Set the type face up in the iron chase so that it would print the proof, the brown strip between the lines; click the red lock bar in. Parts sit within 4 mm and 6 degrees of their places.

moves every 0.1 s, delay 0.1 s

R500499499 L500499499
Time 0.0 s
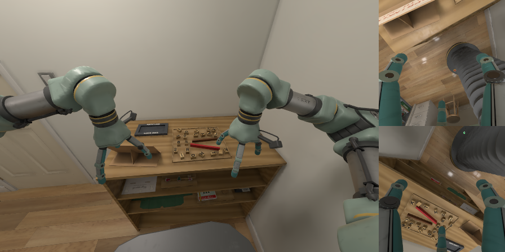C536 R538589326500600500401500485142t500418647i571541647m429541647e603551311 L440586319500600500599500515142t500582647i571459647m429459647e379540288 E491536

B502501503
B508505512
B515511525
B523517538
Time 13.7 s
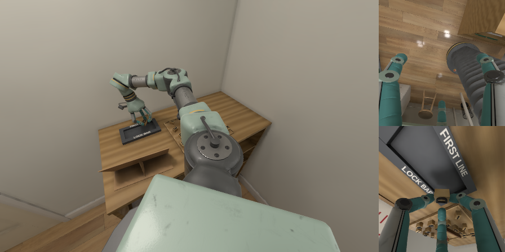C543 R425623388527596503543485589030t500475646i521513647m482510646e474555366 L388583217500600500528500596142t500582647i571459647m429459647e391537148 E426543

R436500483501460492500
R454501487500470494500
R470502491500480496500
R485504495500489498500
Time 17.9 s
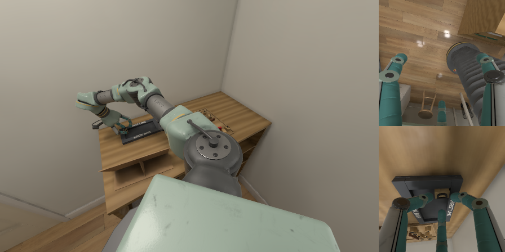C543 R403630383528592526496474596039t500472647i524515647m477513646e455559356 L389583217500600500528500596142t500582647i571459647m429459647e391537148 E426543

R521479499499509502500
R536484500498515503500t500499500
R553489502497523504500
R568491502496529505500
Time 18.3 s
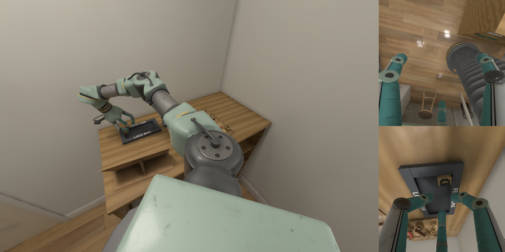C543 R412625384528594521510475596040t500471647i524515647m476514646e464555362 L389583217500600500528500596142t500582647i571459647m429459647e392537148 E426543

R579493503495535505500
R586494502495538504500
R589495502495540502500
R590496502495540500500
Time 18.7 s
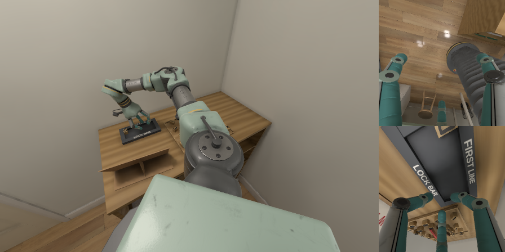C543 R437624384528596505547481586041t500471647i524515647m476514646e489555371 L388583217500600500528500596142t500582647i571459647m429459647e391537148 E426543

R589497502495540498500
R586499502495539497500
R578499501495535496500
R566500500496529496500
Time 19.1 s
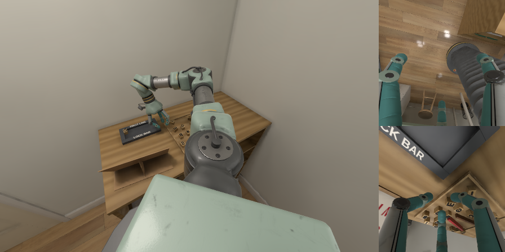C543 R464624385529595488578484560041t500471647i524515647m476514646e514556372 L388583217500600500528500596142t500582647i571459647m429459647e391537148 E426543

R549502500497521496500
R533504499498514497500
R518507499
R508509499
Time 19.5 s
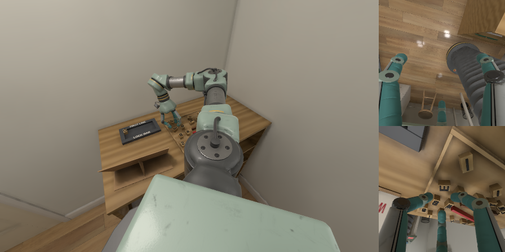C543 R476625384529594480588483544041t500471647i524515647m476514646e524557370 L388583217500600500528500596142t500582647i571459647m429459647e391538148 E426543

R503509499500501499500
R502508499
R501506499
R501504499
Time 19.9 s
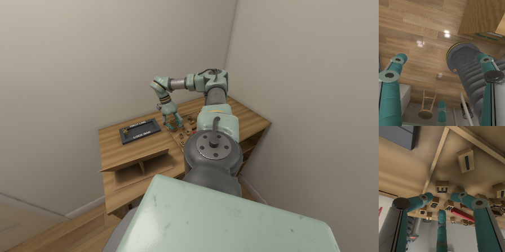C543 R477628384529593479588482544041t500471647i524515647m476514646e524557371 L388583217500600500528500596142t500582647i571459647m429459647e391538148 E426543

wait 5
R500499499
hold
hold
hold
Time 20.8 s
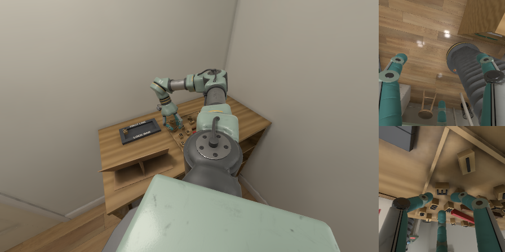C543 R477629385529593479588482544041t500471647i524515647m476514646e523558371 L388583217500600500528500596142t500582647i571459647m429459647e391537148 E426543

R500504500
R500509500500501500500
R500512500
R500510499
R500506499
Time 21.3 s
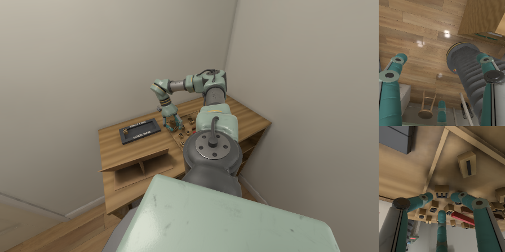C543 R477632385529593479588482543041t500471647i524515647m476514646e522558371 L388583217500600500528500596142t500582647i571459647m429459647e391537148 E426543

hold
hold
Rt500505500i496497500m503498500
Ri495496500m504498500
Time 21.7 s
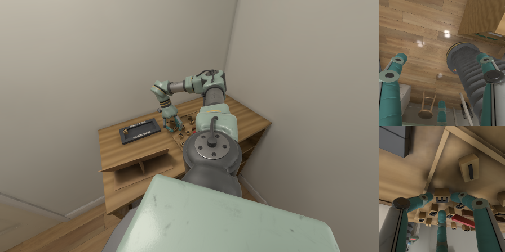C543 R476634385529593479589482543040t500471647i524515647m476514646e522558371 L388583217500600500528500596142t500582647i571459647m429459647e391538148 E426543

Rt500506500m504497500
Rt500501499i499499499m504497500
Rt500503499i496497498m502499499
Ri495496498m502499499
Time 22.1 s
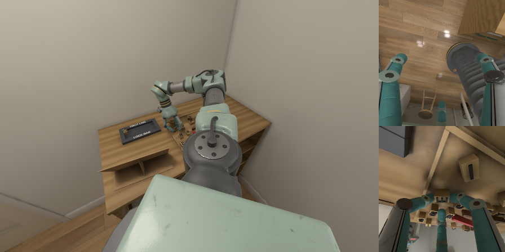C543 R476634385529593479589482543032t500475647i521513647m481511646e522558371 L388583217500600500528500596142t500582647i571459647m429459647e391538148 E426543

R501497499t500504499
R501491499
R501484499i497496499
R501478498
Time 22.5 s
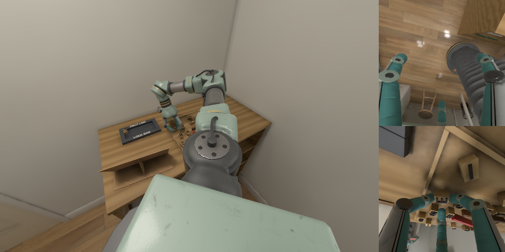C543 R477633385529593479588482543030t500476647i520513647m482511646e522558371 L388583217500600500528500596142t500582647i571459647m429459647e391537148 E426543

R501476498
R500481498
R501488499
hold
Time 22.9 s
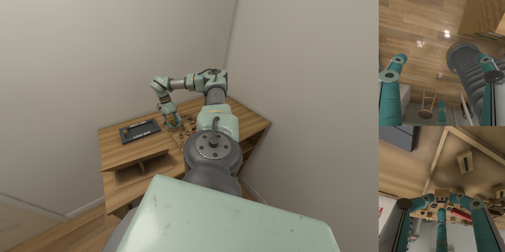C543 R477627385529593479589482543030t500476647i520513647m482511646e524557371 L388583217500600500528500596142t500582647i571459647m429459647e391538148 E426543

hold
hold
hold
R491496499501495501500i498495499
R480495499501490502500
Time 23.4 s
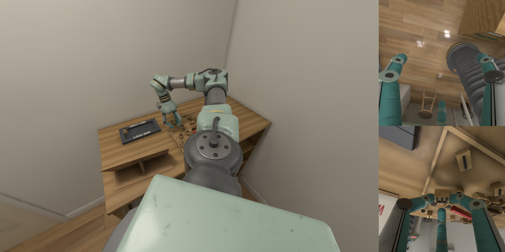C543 R477626385529593479588482543030t500476647i520513647m482511646e523557371 L388583217500600500528500596142t500582647i571459647m429459647e391537148 E426543

R461493498501481504500
R445493498501473505500
R429493498502466505500
R419494498502460504500
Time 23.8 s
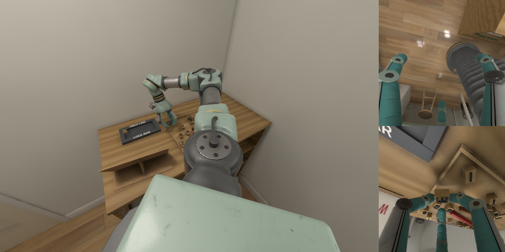C543 R464624385529595486578485560030t500476647i521513647m482511646e511557372 L388583217500600500528500596142t500582647i571459647m429459647e391537148 E426543

R414496498503457503500
R412498498503456501500
R413501498503457500500
R415503497502458498500
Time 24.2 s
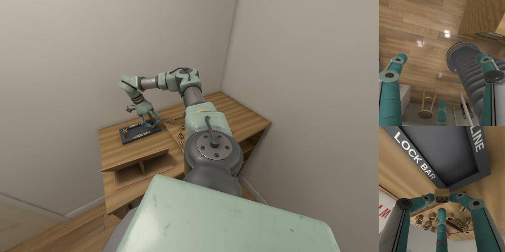C543 R438624386530595502544485588030t500476647i521513647m482511646e485556370 L388583217500600500528500596142t500582647i571459647m429459647e391537148 E426543

R424504497502462497500
R436505497502467497500
R454504498502476498500
R470504498501484499500
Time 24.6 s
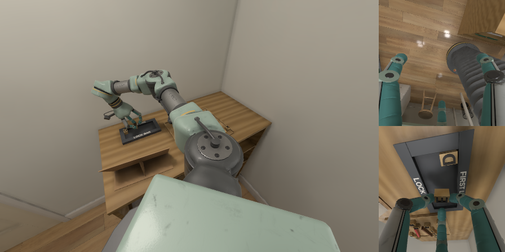C543 R414626386529594515506483598030t500476647i521513647m482511646e464556361 L388583217500600500528500596142t500582647i571459647m429459647e392537148 E426543

R485504499i496495498
R494507499501496500500
R499510499
R500513498
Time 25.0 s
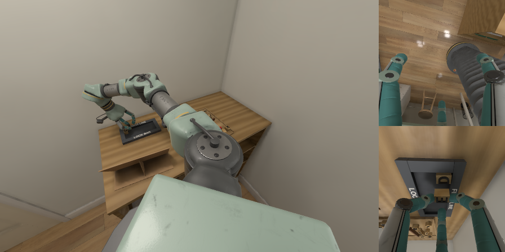C543 R408628386528594519495482598030t500476647i521512647m482511646e459558359 L389583217500600500528500596142t500582647i571459647m429459647e391537148 E426543

R500514497504500502500
R500514496508500505500
R498510496
R496506496505500503500
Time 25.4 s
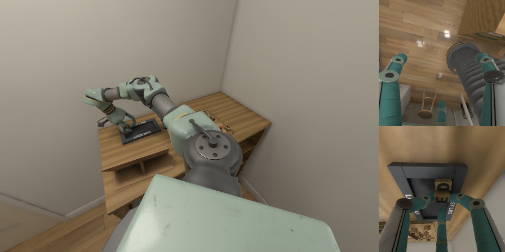C543 R408633386526594524495477597030t500476647i521512647m482511646e461560360 L389583217500600500528500596142t500582647i571459647m429459647e392537148 E426543

hold
R498500498
hold
hold
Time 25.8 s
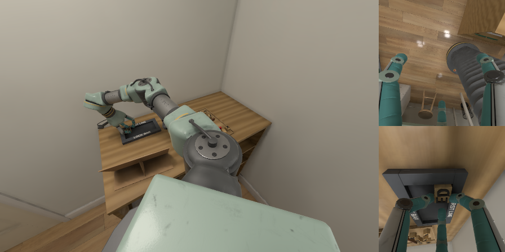C543 R407634386525593526496474597030t500476647i520512647m482511646e460561360 L388583217500600500528500596142t500582647i571459647m429459647e391537148 E426543

hold
R501498500t500502499i499498499
Rt500501500i500500501
R501497500t500498500i502501500m499501500
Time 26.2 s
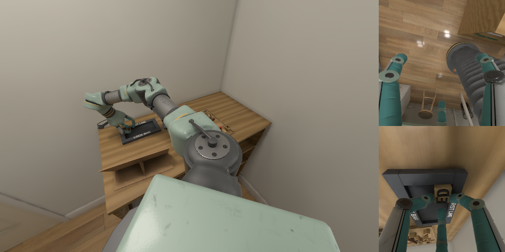C543 R407634386525593526496474597030t500475647i520513647m482511646e460561359 L388583217500600500528500596142t500582647i571459647m429459647e391537148 E426543

Rt500497500i503501500m497502500
R501496500t500496500i504502500m496502500
R501495499
R501490499t500499500i503502500m498501500
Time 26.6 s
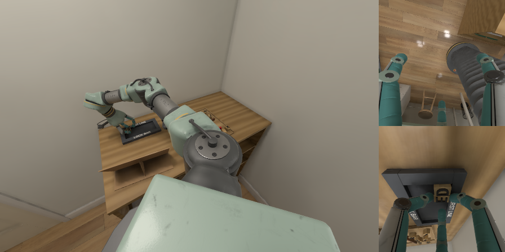C543 R407634386525593526496474597037t500471647i523514647m479512646e460561359 L388583217500600500528500596142t500582647i571459647m429459647e391537148 E426543

R502485498i502500500m498501501
R504480499m498501501
R508478500t500502499i498498499m500500501
R520481504500502500500i499499499m499500500
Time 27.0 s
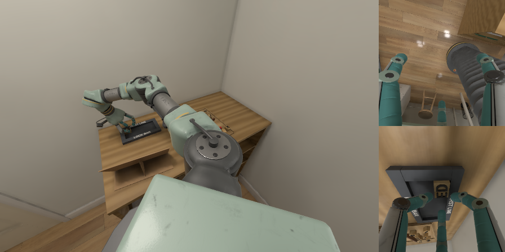C543 R407630386525593526496474597040t500471647i525515647m477513646e462558360 L389583217500600500528500596142t500582647i571459647m429459647e391537148 E426543

R534485508499503500500t500502500i499499500
R552490513499504500500
R566492516498505500500
R577494519498506499500
